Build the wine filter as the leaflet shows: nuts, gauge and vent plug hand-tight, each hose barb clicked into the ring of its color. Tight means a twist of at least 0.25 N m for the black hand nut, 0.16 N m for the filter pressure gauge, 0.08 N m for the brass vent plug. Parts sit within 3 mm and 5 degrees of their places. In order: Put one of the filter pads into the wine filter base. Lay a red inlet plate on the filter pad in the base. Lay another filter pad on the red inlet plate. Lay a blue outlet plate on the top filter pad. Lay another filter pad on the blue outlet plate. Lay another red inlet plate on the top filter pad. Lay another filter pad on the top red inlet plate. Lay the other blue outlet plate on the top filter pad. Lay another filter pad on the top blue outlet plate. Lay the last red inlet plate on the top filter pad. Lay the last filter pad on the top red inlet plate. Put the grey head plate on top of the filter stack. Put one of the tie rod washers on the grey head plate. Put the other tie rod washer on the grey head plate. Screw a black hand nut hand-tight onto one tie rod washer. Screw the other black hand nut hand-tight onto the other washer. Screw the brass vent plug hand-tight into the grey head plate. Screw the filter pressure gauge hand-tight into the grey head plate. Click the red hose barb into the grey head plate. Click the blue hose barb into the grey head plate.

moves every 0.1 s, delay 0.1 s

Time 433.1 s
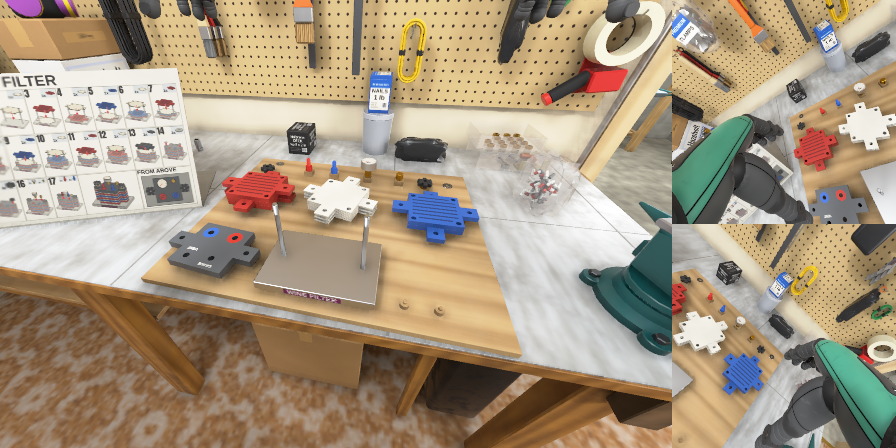C539 R551499323500600500503500600096t515488623i521606624m504606625r487607622l472604602e607497254 L460499339501600500497500400096t515512623i521394624m504394625r487393622l472396602e403498270 E502531

hold
B502504496
B508515488
B516528477
B523539467
B527546461
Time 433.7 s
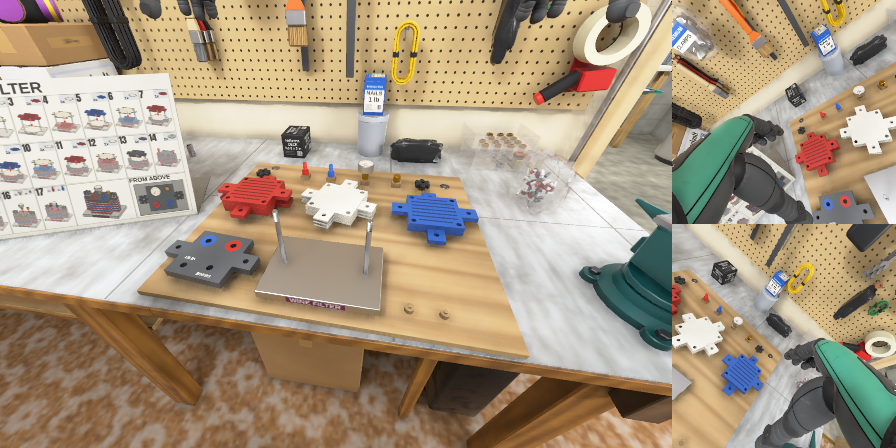C539 R551499323500600500503500600096t515488623i521606624m504606625r487607622l472604602e608498256 L461498339500600500497500400096t515512623i521394624m504394625r487393622l472396602e403498269 E502531

B527547460
B525542463
B520534470
B512522481
hold
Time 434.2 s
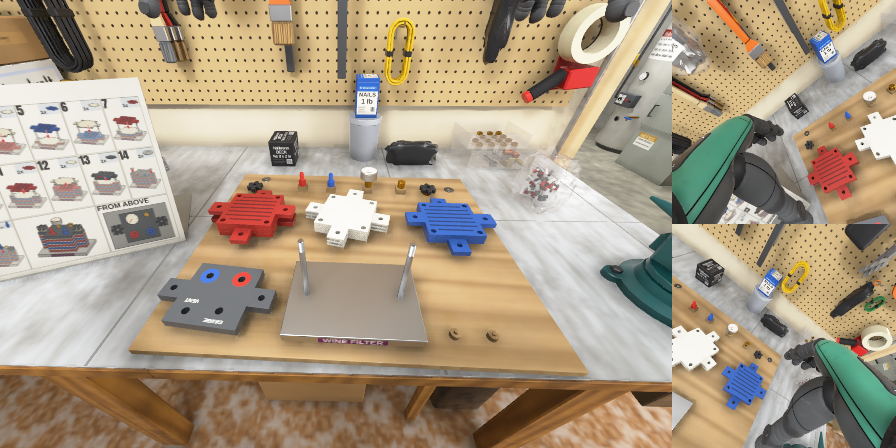C539 R551499323500600500502500600096t515488623i521606624m504606625r487607622l472604602e609497254 L460499339501600500497500400096t515512623i521394624m504394625r487393622l472396602e405497268 E502531

R504499496
hold
hold
hold
hold
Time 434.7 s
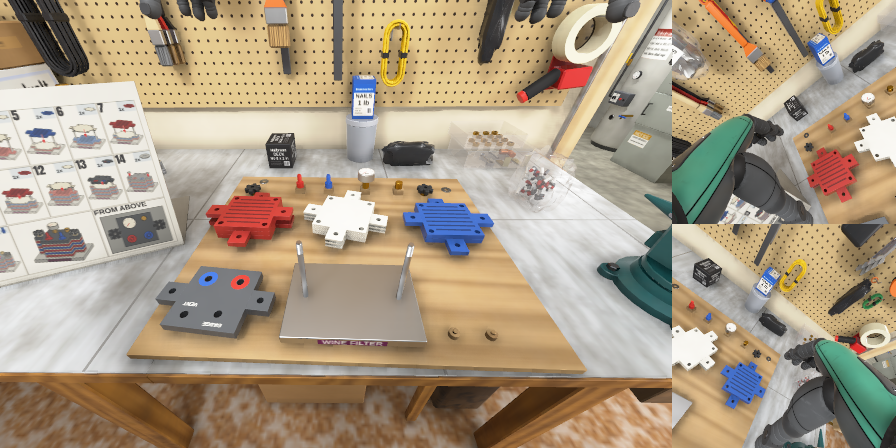C539 R551499323500600500503500600096t515488623i521606624m504606625r487607622l472604602e607497255 L461499339501600500497500400096t515512623i521394624m504394625r487393622l472396602e403498270 E502531

hold
hold
hold
R500495499e500503507 L501495499e502505508
R499487498e499503514 L500487498e505508517
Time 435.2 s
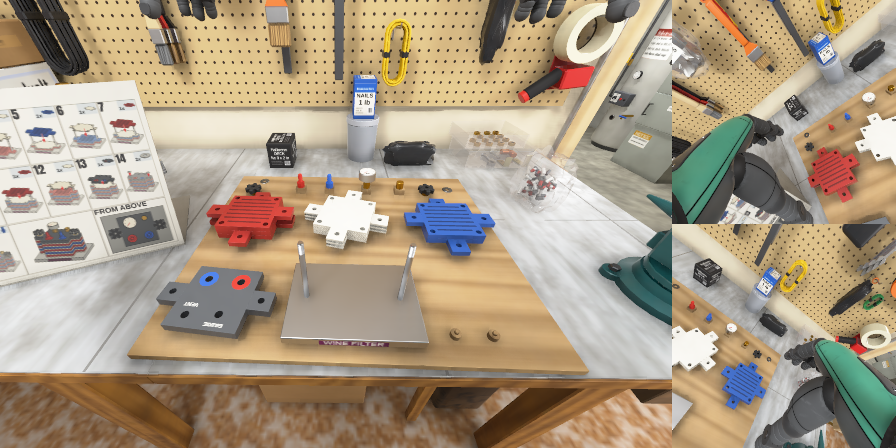C539 R551499323500600500503500600096t515488623i521606624m504606625r487607622l472604602e607497255 L460499339501600500497500400096t515512623i521394624m504394625r487393622l472396602e403498270 E502531

R499480499500500500500e497498517 L499479499501500500500e509505520
R500476499e495493515 L500476499e513501519
R500477499e494491513 L500477499e515499518
R500483500e496491510 L500483500499500501500e514500515
R500491503e497496509 L501491503e514504513
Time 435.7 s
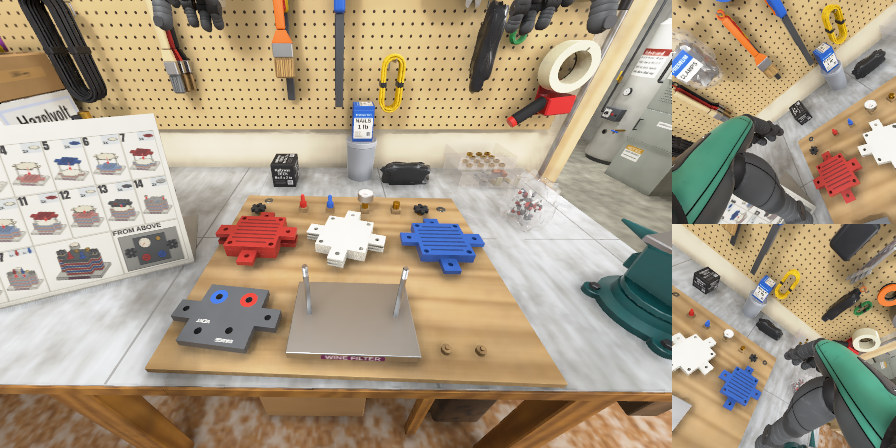C536 R551499327500600500502500600096t515488623i521606624m504606625r487607622l472604602e605507267 L460499343501600501497501400096t515512623i521394624m504394625r487393622l472396602e408511284 E502531

R500499503e497503507 L501500503e509507511
hold
hold
L500498499500500500500
hold
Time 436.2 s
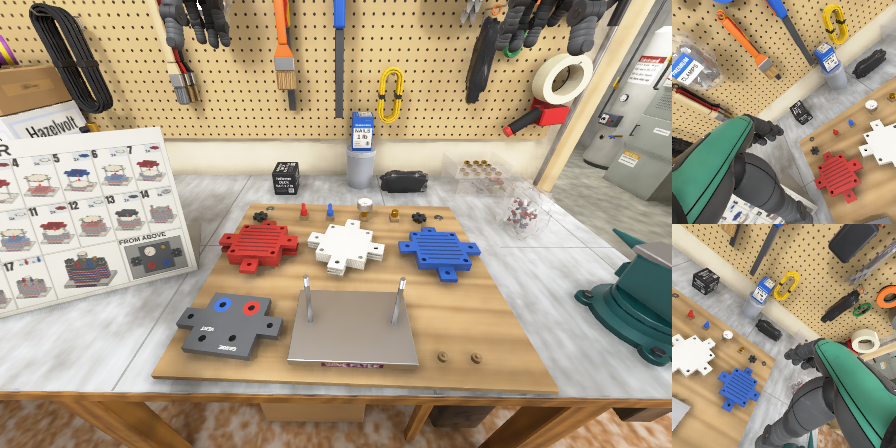C536 R551502329500600500502500600096t515488623i521606624m504606625r487607622l472604602e605510270 L461501345501600500497500400096t515512623i521394624m504394625r487393622l472396602e412516289 E502531

E501508
L500499500 E503527
E504547
E505553
E504539
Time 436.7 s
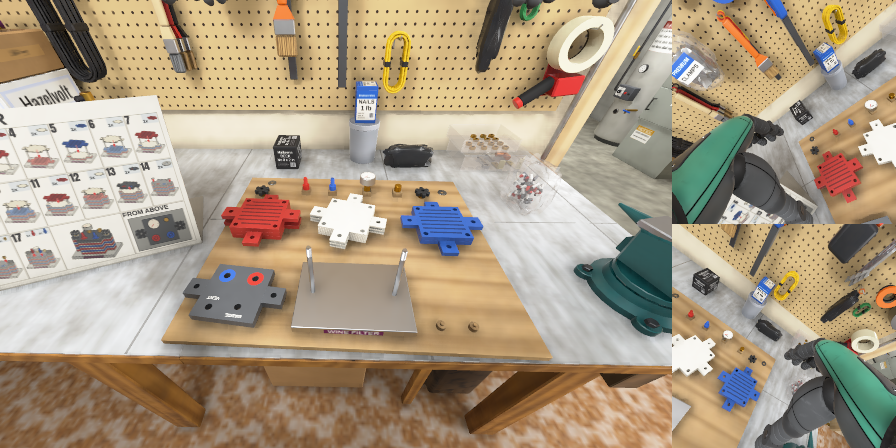C543 R552499329500600500504500600096t515488623i521606624m504606625r487607622l472604602e605507270 L462499346501600500496500400096t515512623i521394624m504394625r487393622l472396602e413513291 E502538

hold
hold
hold
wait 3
B501500499
B502495491
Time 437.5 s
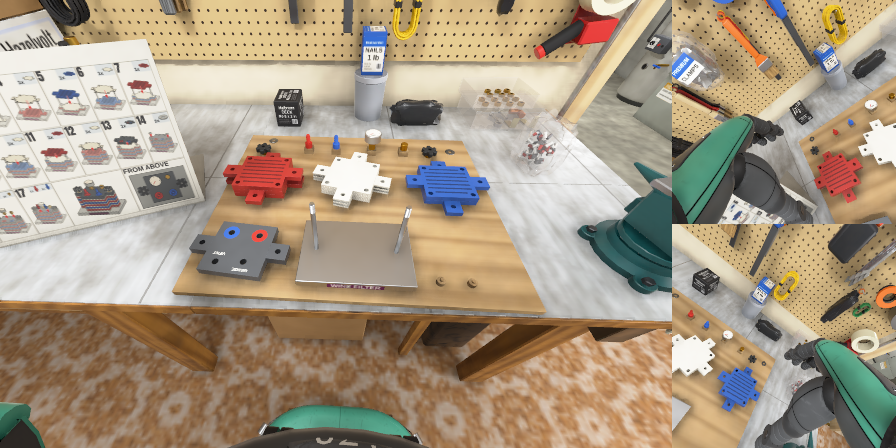C549 R553497329500600500505500600096t515488623i521606624m504606625r487607622l472604602e606505270 L463496347501600500494500400096t515512623i521394624m504394625r487393622l472396602e414511293 E503544

B504489479
B505486475
B504490482
hold
hold
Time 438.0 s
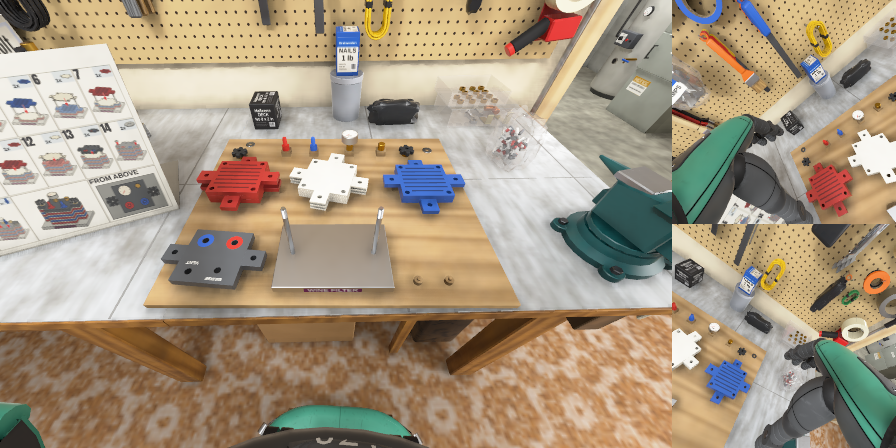C549 R553497329499600500505500600096t515488623i521606624m504606625r487607622l472604602e604505270 L463496347500600500494500400096t515512623i521394624m504394625r487393622l472396602e412511293 E503544

hold
R495498499500500499500
hold
hold
R503501500
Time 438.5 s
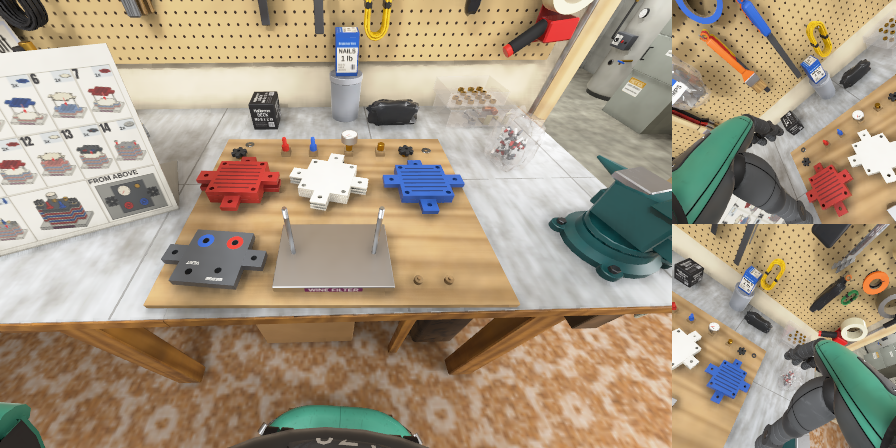C549 R553496330500600500505500600096t515488623i521606624m504606625r487607622l472604602e606505270 L463496347501600500494500400096t515512623i521394624m504394625r487393622l472396602e414511293 E503544

hold
hold
hold
hold
Ri501500500r500489501l500498501
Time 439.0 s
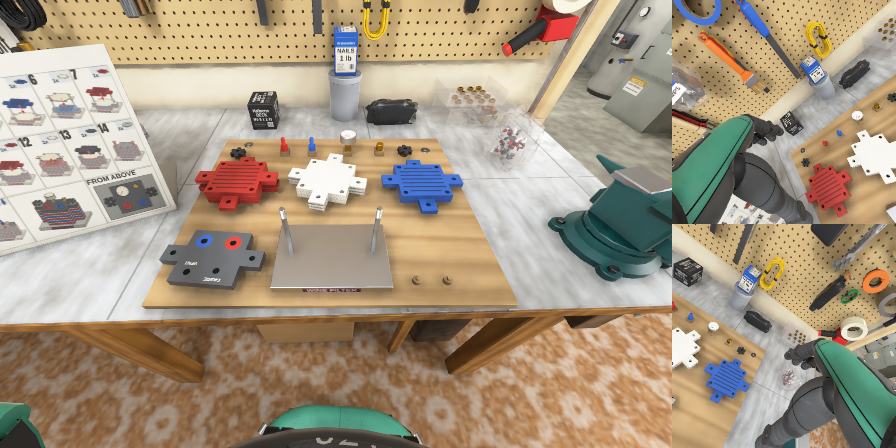C549 R553497329500600500505500600096t515488623i521606624m504606625r487607622l472604602e606505270 L463496347501600500494500400096t515512623i521394624m504394625r487393622l472396602e414511293 E503544

Ri502500500m501500500r500458494l502476507
Ri502500500m502500500r502437467l506446496
Rm502500500r503451448l507440468
Rl505463455
Rl501490466
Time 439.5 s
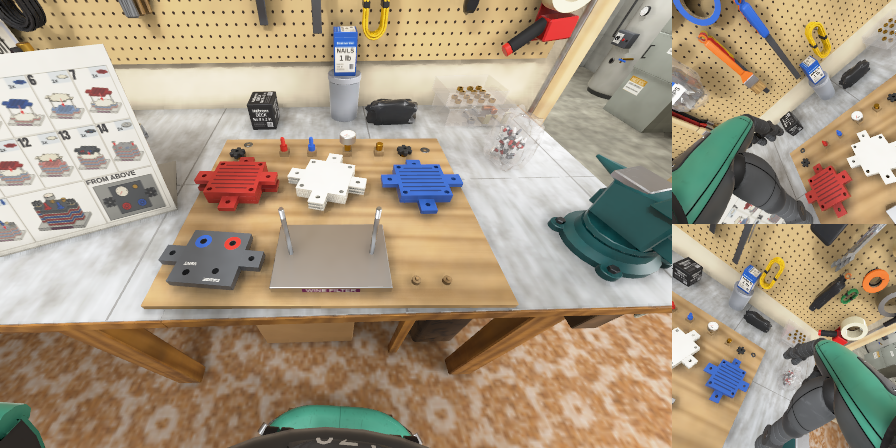C549 R553497329500600500505500600096t515488623i523605624m506606625r489543590l477549597e605505270 L463496347501600500494500400096t515512623i521394624m504394625r487393622l472396602e414511293 E503544

Rl500500486
Rr500500495l500501494
B501504499
B503515496
B504526493
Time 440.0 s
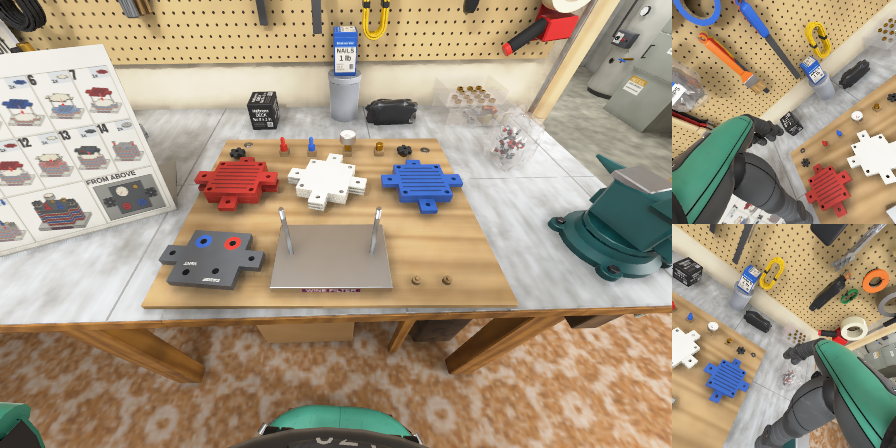C549 R553497329500600500505500600096t515488623i523606624m506606625r490540567l479539560e605505270 L463496347501600500494500400096t515512623i521394624m504394625r487393622l472396602e413511293 E503544

B504528493
B503518496
hold
hold
hold
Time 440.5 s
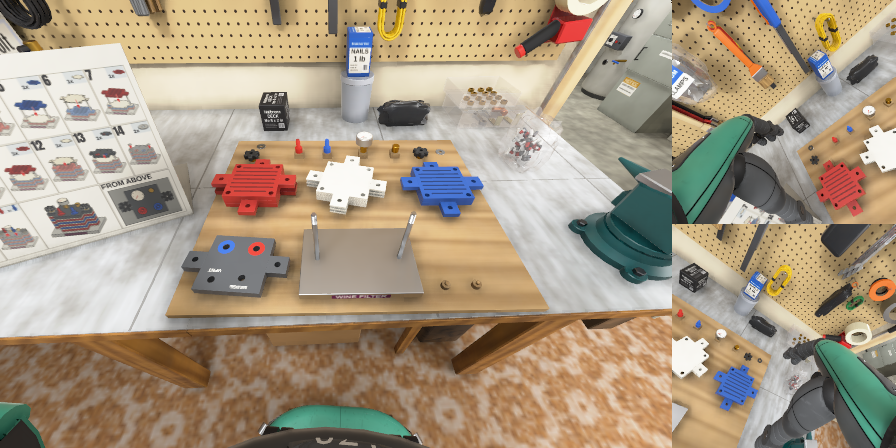C549 R553496329501600500505500600096t515488623i523606624m506606625r490540566l479539560e609505270 L463497347502600500495500400096t515512623i521394624m504394625r487393622l472396602e417511292 E503544

hold
hold
hold
hold
hold
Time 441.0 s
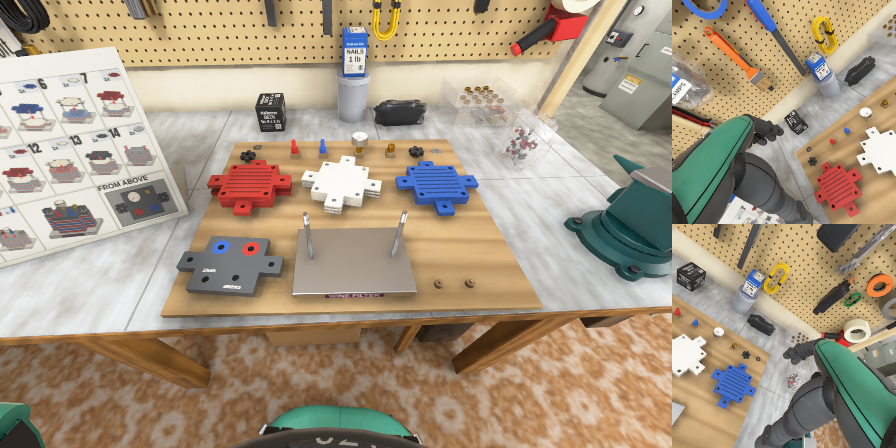C549 R553497329500600500505500600096t515488623i523606624m506606625r490540566l479539560e606505270 L463496347501600500494500400096t515512623i521394624m504394625r487393622l472396602e414511293 E503544

hold
hold
Lt500501499i500498499
Lt500508497i500491496m500495498r500498499
Lt499515492i500484491m500490494r500492495l499495497
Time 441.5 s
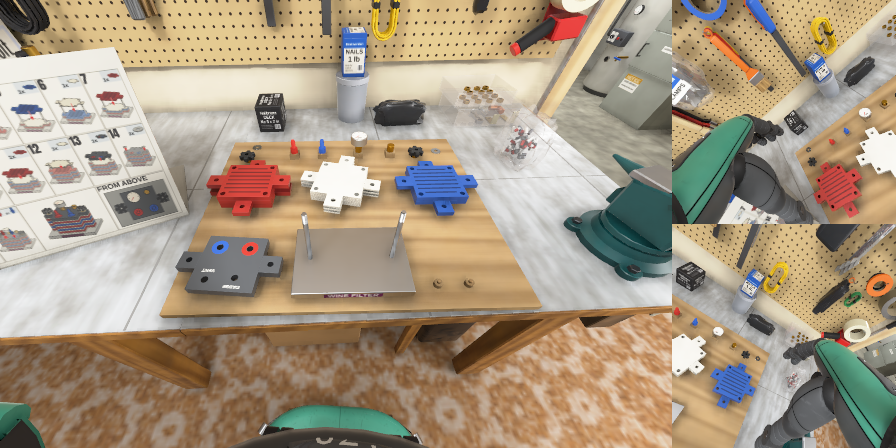C549 R553497329500600500505500600096t515488623i523606624m506606625r490540566l479539560e605505270 L463496347501600500494500400096t515512623i521394624m504394625r487393622l472396602e413511293 E503544

Lt501520487i500479485m500482487r500485490l499489492
Lt501517487i500484488m500482486r500483488l498483485
Lt499509491i500490490l499487488
Lt499503496m500493495r500492494
Lt500501498i500498497r500494495l499496495
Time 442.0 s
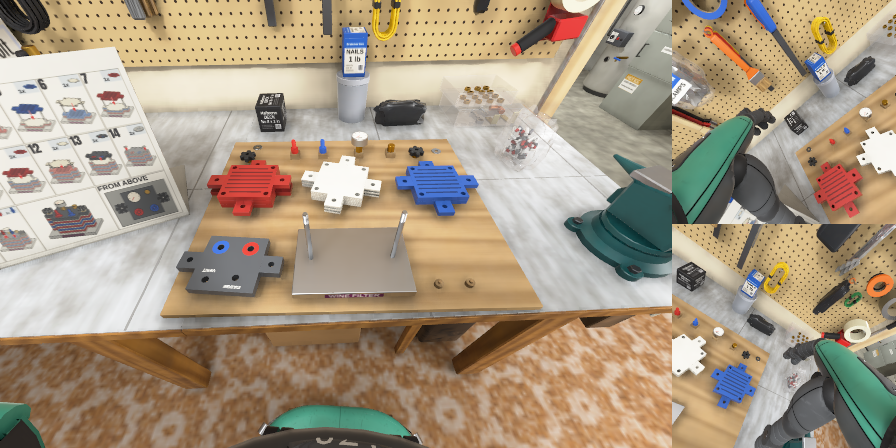C549 R553497329500600500505500600096t515488623i523606624m506606625r490540566l479539560e605505270 L463496347501600500494500400096t515536608i521373610m504372610r487375609l470380589e414511293 E503544

Ri500498501 Ll499497496
R499495500t500506501i500491501m500494500 L499496499
R499489500500501500500t500511501i500486501m500488500e496488496 L499490498e499489495
R494495502500505500500t500512501i501488500m500488500e496484493 L496499493e487490489
R487511504500512500500t500513500i501490500m500488500e496486494 L492520487500499500500e470502482
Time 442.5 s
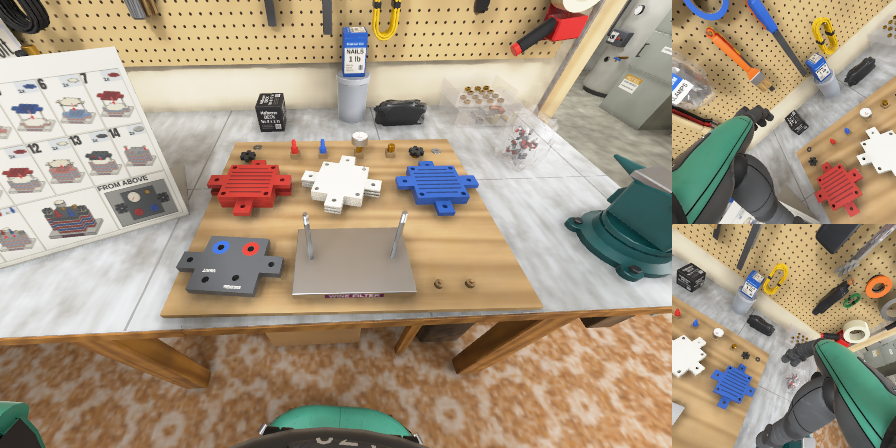C549 R553495330500600500505500600089t515494624i523596626m506600625r490540566l479539560e604503269 L463495347501600500494500400096t515536606i521371607m504370608r487369604l470377586e414509292 E503544

R482524506501517500500t500512500i500489500m500488500e495489496 L488539483500498500500e460510477
R480530508501519500500t500513500i500489500m500488500e493488498 L487548481e460517476
R480532509500519500500t500506500i500501500e489489502 L487550480500498499500e465523478
R480532508500519500500t501515499i499494500m500494499r500500499l500500499e485488505 L488550479e469525479
R481532508500519500500t500501500i500496500m500498500r500501500e482489507 L488550479499498500500e472525477
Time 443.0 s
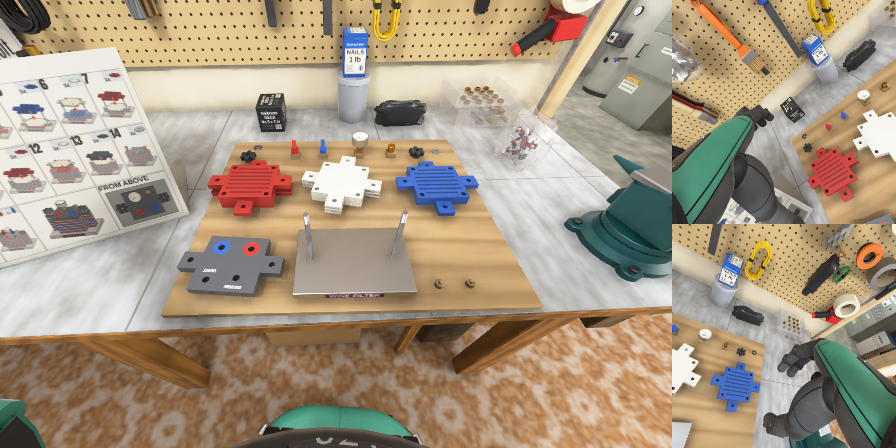C549 R544506333500600500534500594054t515512624i524581626m506582625r490540566l479539560e601496268 L458514339500600501497501400096t515536606i521371607m504370608r487369604l470377586e395515281 E503544

R481531508501519500500t500502500m500497500e479487507 L488548479
R481532508501519500500t500513498i500494499m500492499r500500499e476486507 L488549479499498500500
R481532507500519500500t499500500i500500499m500498500r500499500l501500501e472486508 L488549480
R480532507500519500500t500497500i500501500e471492513 L489546481499499500500
R480532508501519500500r500500501e468494514 L490543482499499500500
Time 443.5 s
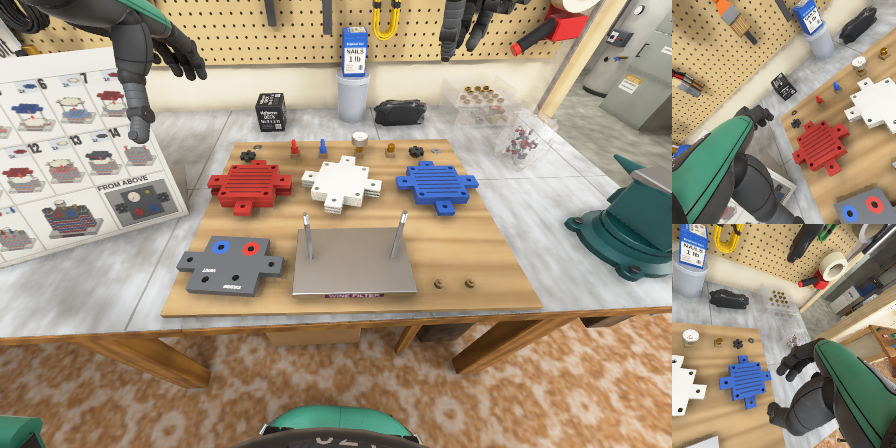C549 R534524338501600500565499576035t515524623i523574625m506574625r490540566l479539559e589489272 L451540327500600501501501400096t515536606i521371607m504370608r487369604l470377586e381527266 E503544

R481531509501519500500e466496514 L492534486500498500500
R482532508500519500500m500501500e467505518 L494525489
R481532508500519500500e469514522 L496513494
R481532509500519500500 L498505498
R481532509500519499500
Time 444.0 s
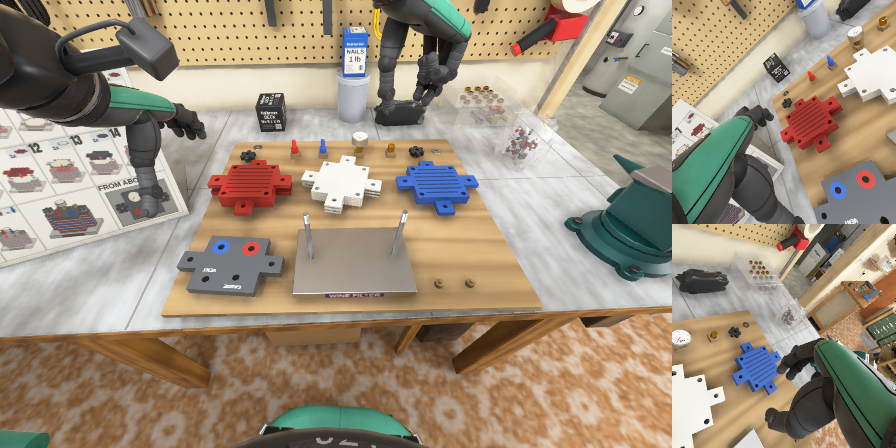C549 R523541342501600501588499548045t515517624i524577625m506577625r490540567l479539560e571490282 L447557321500600500503500400096t515536606i521371607m504370608r487369604l470377586e376531255 E503544

R481532508500518499500
R480532508501518500500
R480532508501519500500
R481532508501519500500e468533515
R481532508500519500500e470540513
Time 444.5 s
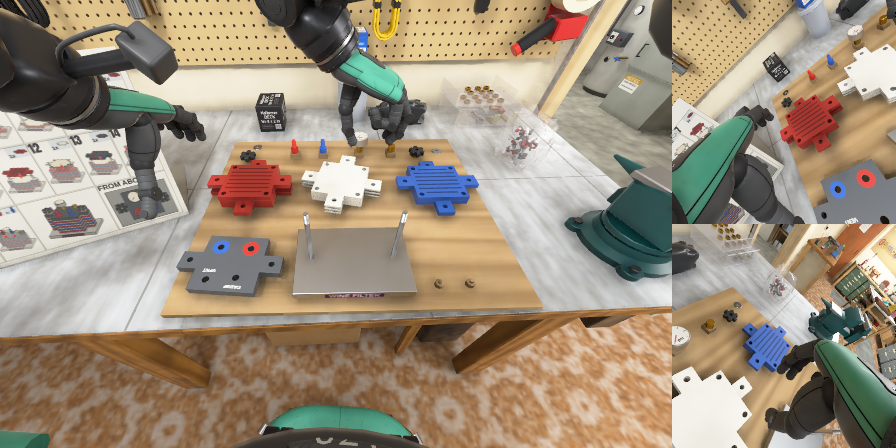C549 R513559347502600500599498515045t515517624i524577625m506577625r490540567l479539560e553502291 L447557320500600500503500400096t515536606i521371607m504370608r487369604l470377586e376531254 E503544

R481532509500518500500
R482532508500518500500
R485527506501514500500e464527498
R491521503501509500500
R496512502
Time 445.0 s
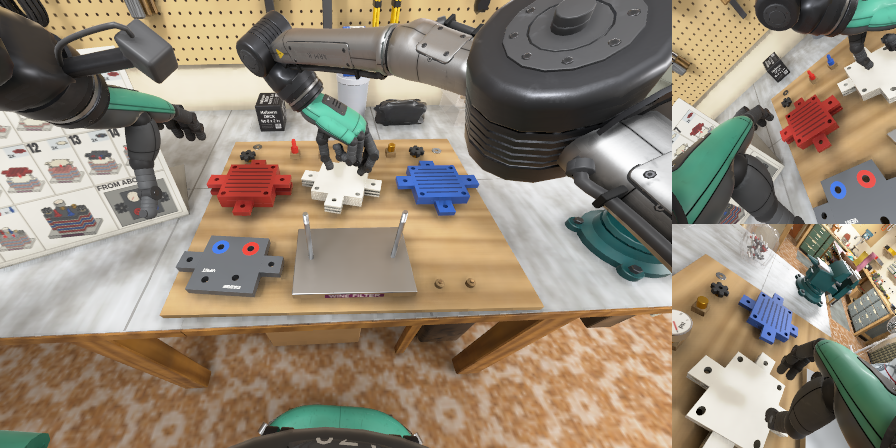C549 R503576350502600499598497482045t515517624i524577625m506577625r490540567l479539560e534521294 L447557320500600500503500400096t515536606i521371607m504370608r487369604l470377586e376531254 E503544

R500506501
R501501501
hold
hold
hold
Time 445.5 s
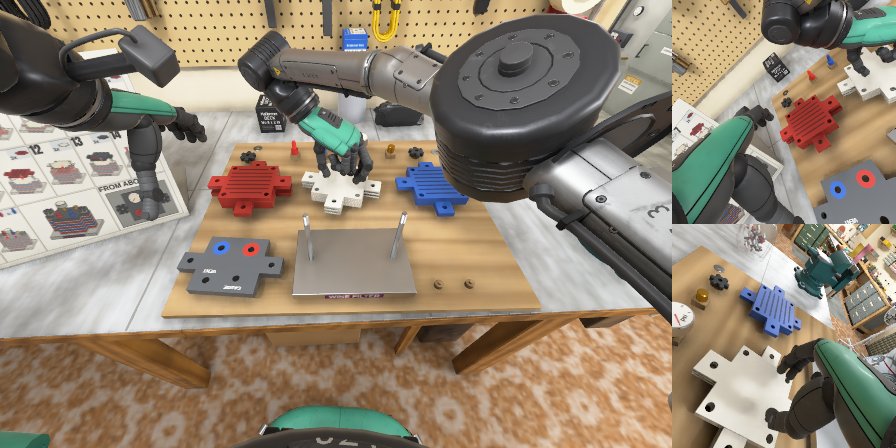C549 R502580351502600499598498479045t515517624i524577625m506577625r490540567l479539560e531524293 L447557321500600500503500400096t515536606i521371607m504370608r487369604l470377586e376532254 E503544

hold
R500499499
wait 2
R500501500
R498505499
R497509498
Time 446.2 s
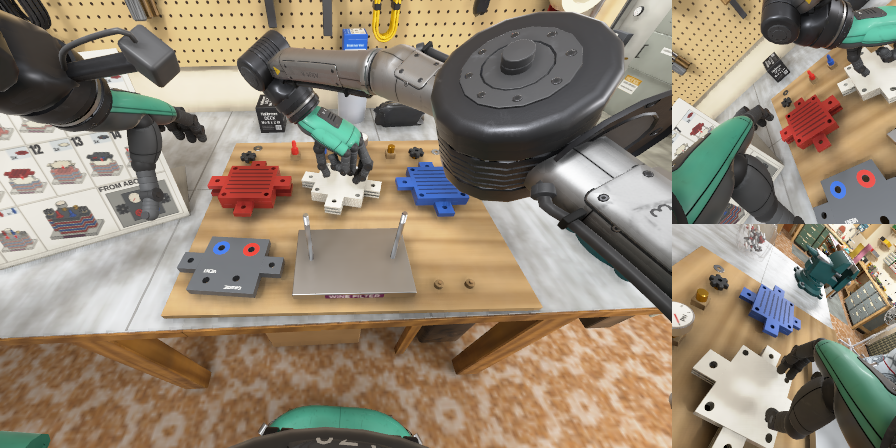C549 R502580351502600499598498479045t515517624i524577625m506577625r490540567l479539560e531524294 L447557321500600500503500400096t515536606i521371607m504370608r487369604l470377586e376532254 E503544

R497509498
R498508499
R499508500e499509502
R500507500e500509502
R501504500e501505502 Le499503502
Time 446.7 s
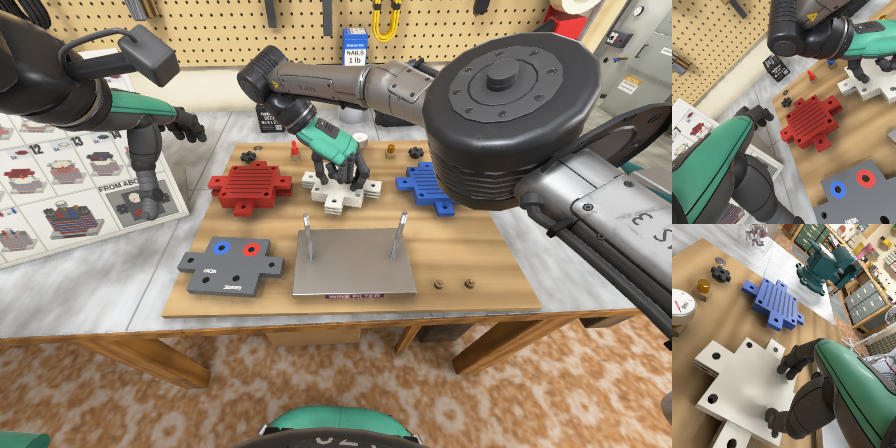C549 R501584351502600499598498479046t515517624i524577625m506577625r490540567l479539560e530527294 L447557321500600500503500400096t515536606i521371607m504370608r487369604l470377586e376532254 E503544

hold
hold
R500504500t500500501
R500503499499500499500
R500499499
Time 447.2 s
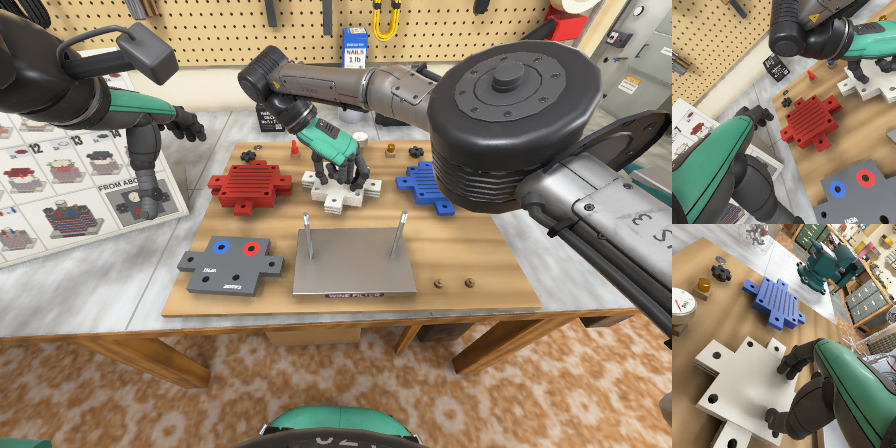C549 R501584351502600500598498479046t515517624i524577625m506577625r490540567l479539560e531528294 L447557321500600500503500400096t515536606i521371607m504370608r487369604l470377586e376532255 E503544

R500494497i500501500
R498494489e507487501
R496496481
R496498476 L500499499
R496499477
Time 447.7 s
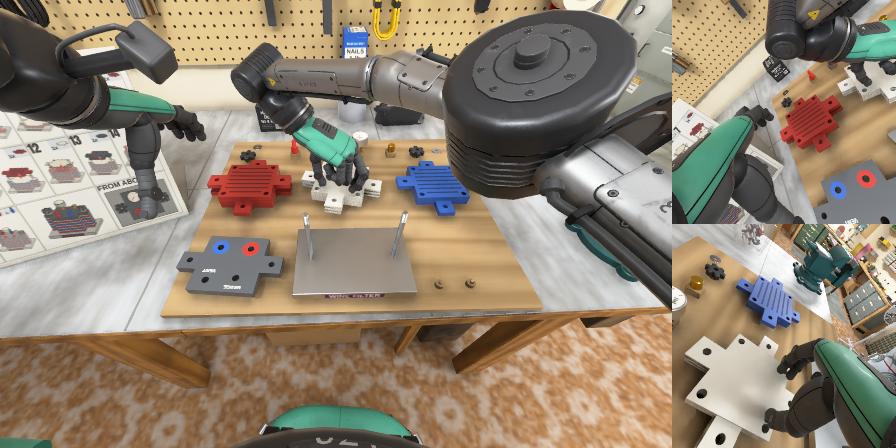C549 R500582346503600499598497479046t515516625i524578625m506577625r490540567l479539560e534523294 L447557320500600500503500400096t515536606i521371607m504370608r487369604l470377586e376532254 E503544

R497504484
R498509492i500499500
R499511497e503510502
R500510499e501512503
R501506500
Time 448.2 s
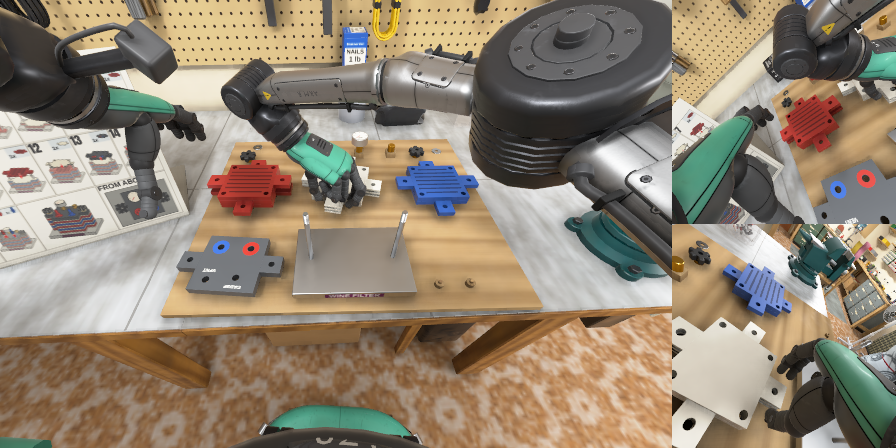C549 R498585339503600499598497479046t515516625i524577625m506577625r490540567l479539560e538523295 L447557320500600500503500400096t515536606i521371607m504370608r487369604l470377586e376532254 E503544

hold
hold
Rt500503500i500497500m500498500
Rt500509500i500492500m500492500
R500500500t500502499i500498500m500498500
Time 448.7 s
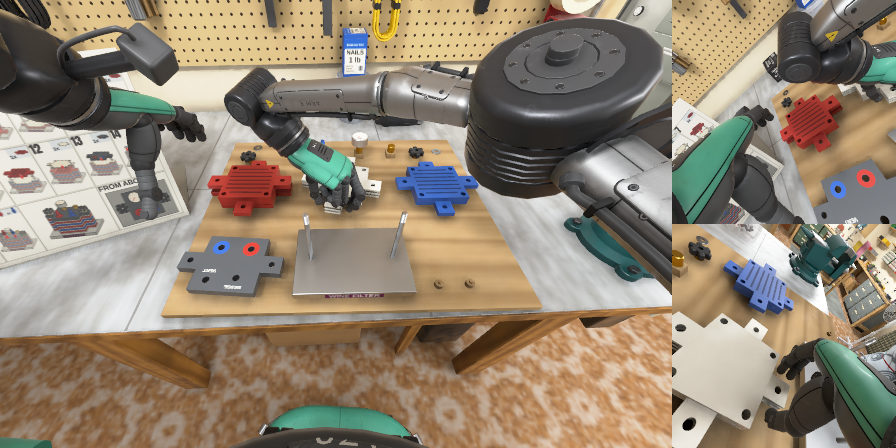C549 R498587339503600499598497479045t515517625i524576625m506577625r490540567l479539560e538525296 L447557321500600500503500400096t515536606i521371607m504370608r487369604l470377586e376532254 E503544

Rt500506499i500497500m500497500r500500499l500500499
Rt500502500i500497500m500498500
Rt500503500i500495500m500495500
Rt500503500i500495500m500495500
Rt500501500i500499500m501500500
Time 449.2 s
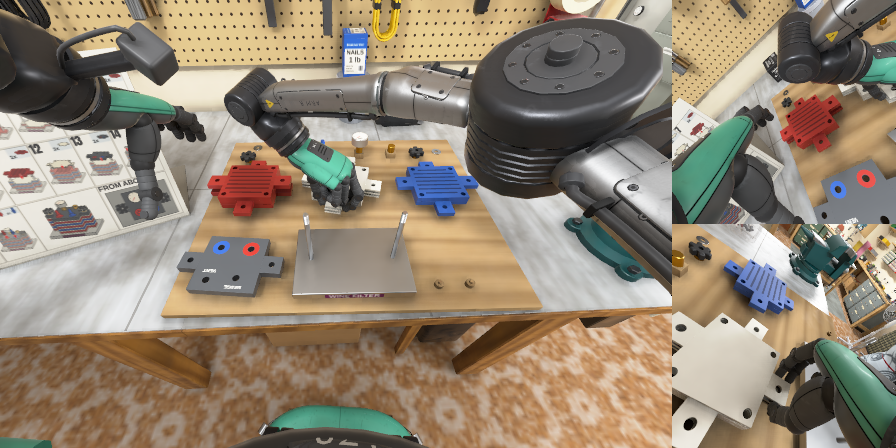C549 R498587339503600499598497479031t515524624i524569626m506570625r490540566l479539559e538525296 L447557321500600500503500400096t515536606i521371607m504370608r487369604l470377586e376532254 E503544

Rt500507499i500497499m500499499r500500499
Rt501512497i499495498m500497498r500500497l500500497
Rt501514496i499493498m499495498
Rt501513497r500500497
Rt501513497i499492498m500494498r500500497l501501498
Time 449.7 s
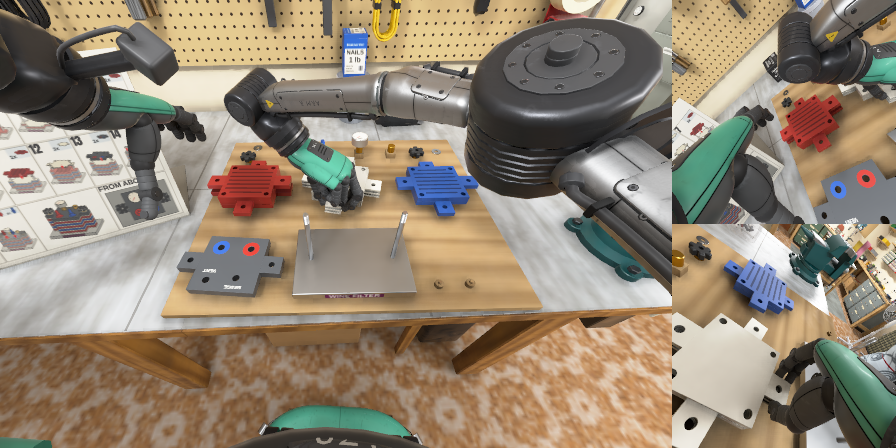C549 R498587339503600499598497479028t515526624i524568625m506569624r490540563l479539557e538525296 L447557321500600500503500400096t515536606i521371607m504370608r487369604l470377586e376532254 E503544

Rl501501498
Rr500500497l501501498
Rm500494499l500500498
Rr500501497l500500498
hold
Rr499501498l500501498
L500498500
L499492500
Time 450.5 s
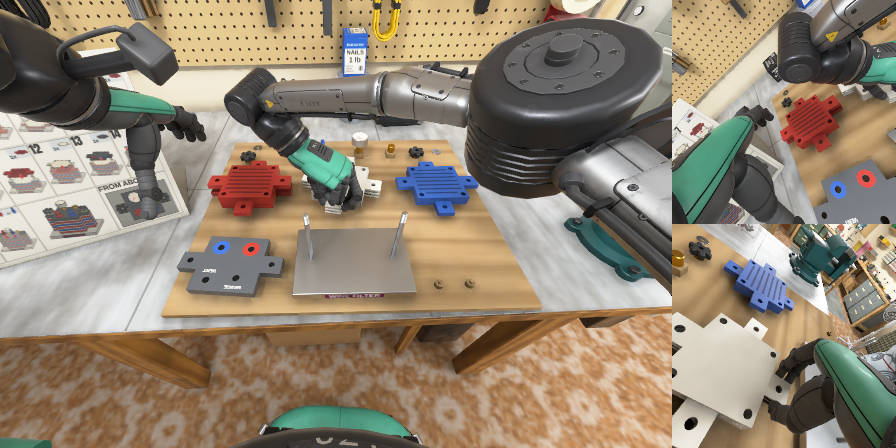C549 R498587339503600499598497479027t515526624i524568625m507569625r490541557l479540552e538525296 L447557321500600500503500400096t515536606i521371607m504370608r487369604l470377586e376532254 E503544

Rr500502499l500501499 L498488501500502500500
L495493504500508500500
L492502506500515500500
L490509507500518500500
L489512507500519500500
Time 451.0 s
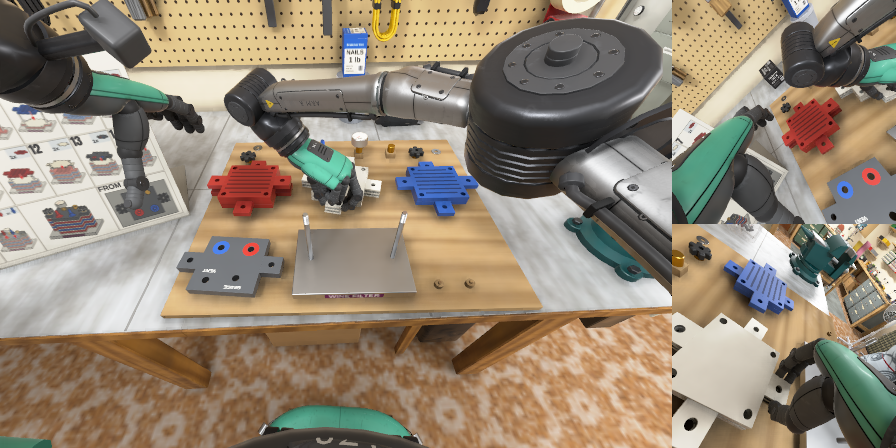C549 R498587339503600499598497479027t515526624i524568625m507569625r490543556l478542551e538525296 L445555322500600500491500400096t515536606i521371607m504370608r487369604l470377586e375532251 E503544

L489512508500519500500
L489512508500518500500
L491511506500516499500
L492508505500513499500
L495504503500507500500
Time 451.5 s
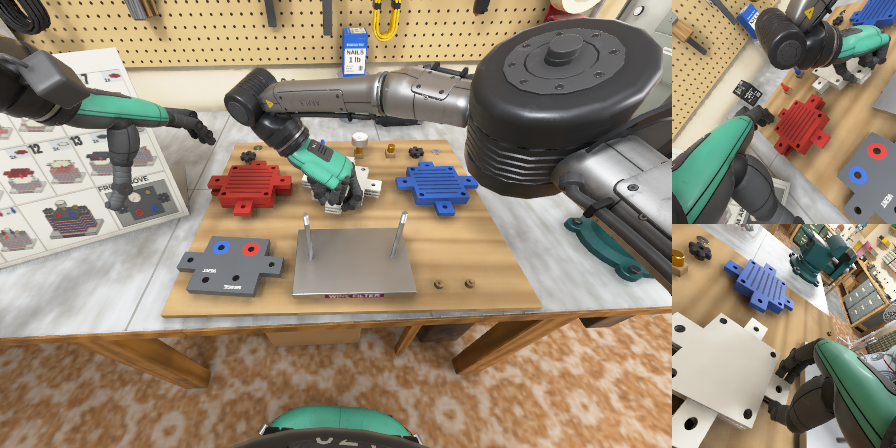C549 R498587339503600499598497479027t515526624i524568625m507569625r490543556l478542551e538525296 L440561326500600500458500409096t515536606i521371607m504370608r487369604l470377586e373533243 E503544

hold
hold
hold
hold
R500496500
R500492500
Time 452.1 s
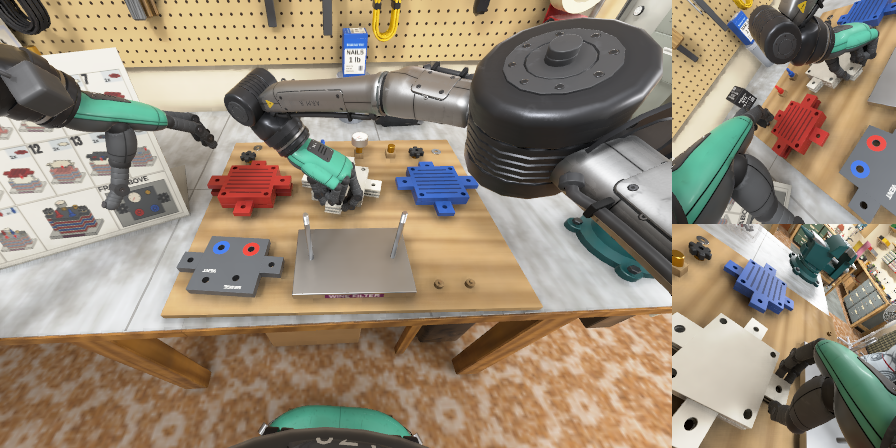C549 R498587339503600499598497479027t515526624i524568625m507569625r490543556l478542551e538525296 L438562327500600500453500412096t515536606i521371607m504370608r487369604l470377586e373533243 E503544

R500487500e500490498
R501481499e498482497
R503473496e503475495 Le499500500
R506467493500499500500e507470494
R507474491500494500500e516478496
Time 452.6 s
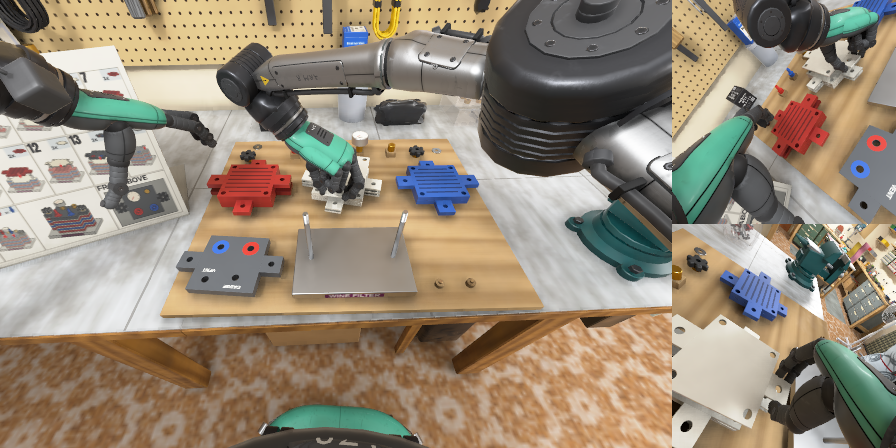C549 R499578338503600499598497479027t515526624i524568625m507569625r490543556l478542551e539517294 L438562327500600500453500412096t515536606i521371607m504370608r487369604l470377586e373533243 E503544

R507483491500487500500e519487500
R507489492500483500500e522490500
R506490493500481500500
R506492492500481500500e517479493
R507492490500481500500e516473489
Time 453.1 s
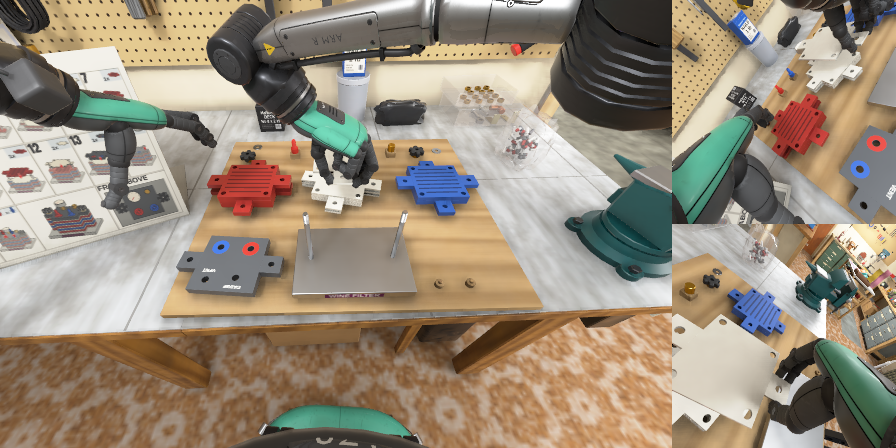C549 R502569334503600501600497502027t515526624i524568625m507569625r490543556l478542551e548508293 L438562327500600500453500412096t515536606i521371607m504370608r487369604l470377586e373533243 E503544

R509492489500481500500e519476489
R510494489500481500500e522483491
R510494489501481500500
R510494489501481500500
R510494488500481500500
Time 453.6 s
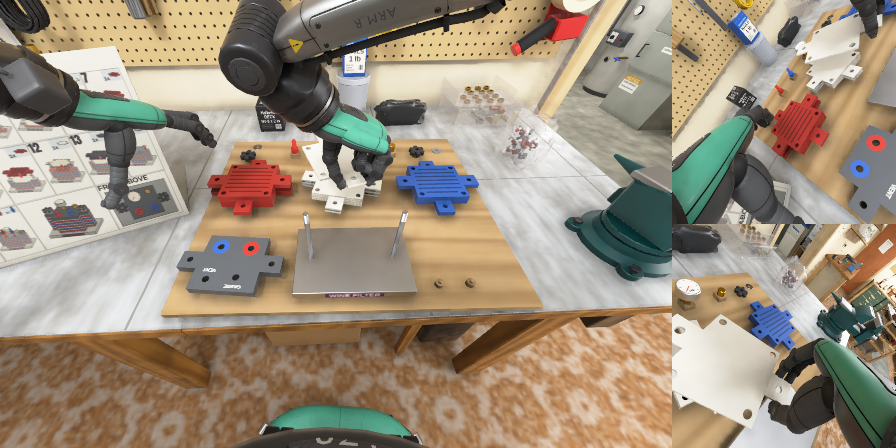C549 R507565329502600503593497538027t515526624i524568625m507569625r490543556l478542551e559497288 L438562327500600500453500412096t515536606i521371607m504370608r487369604l470377586e373533243 E503544

R509495488500481500500
R509495488500481500500
R510494488500481500500
R510494488500481501500
R510495488500481501500
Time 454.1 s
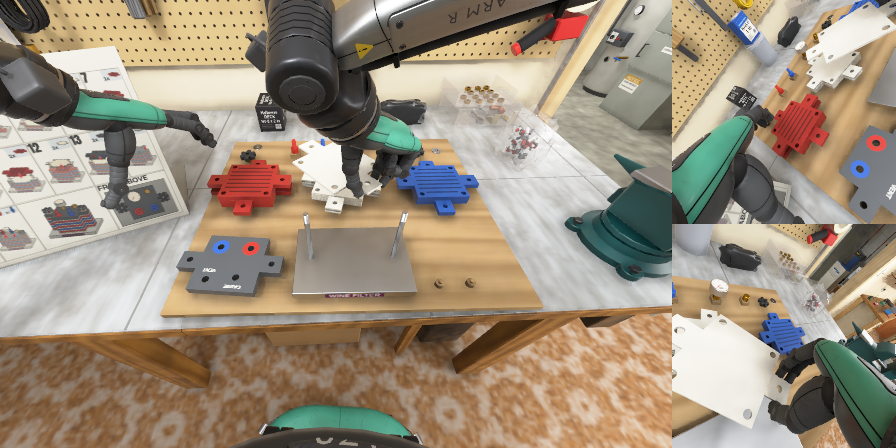C549 R512563323501600504573497568027t515526624i524568625m507569625r490543556l478542551e573493283 L438562327500600500453500412096t515536606i521371607m504370608r487369604l470377586e373533243 E503544

R510495489501481501500
R510494489501480501500
R510494488500480501500
R510494488500481501500e531503481
R510495489500481501500
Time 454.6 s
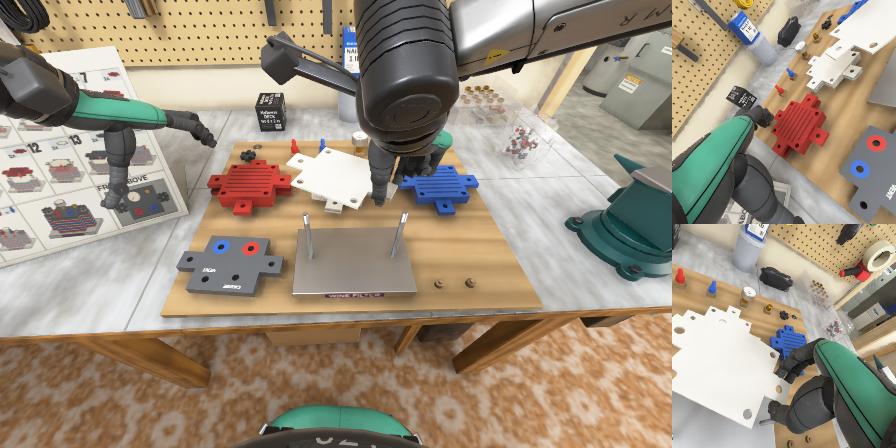C549 R518560317498600505544497590027t515526624i524568625m507569625r490543556l478542551e590494275 L438562327500600500453500412096t515536606i521371607m504370608r487369604l470377586e373533243 E503544

R510495488500481500500
R510494488500481500500
R509495489500482501500
R508499491500485501500
R505502494500489501500
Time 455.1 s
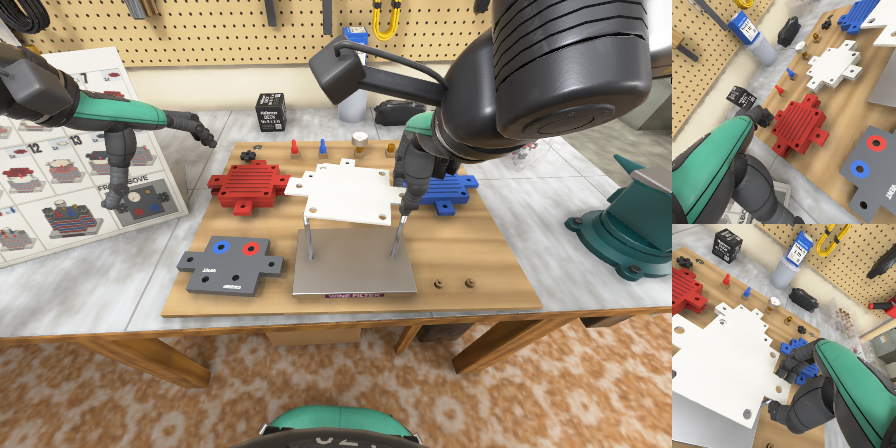C549 R523557311495600504510496599027t515526624i524568625m507569625r490543556l478542551e606500265 L438562327500600500453500412096t515536606i521371607m504370608r487369604l470377586e373533243 E503544

R502502497 L500500500
R500501499500499500500
R500500500
hold
hold
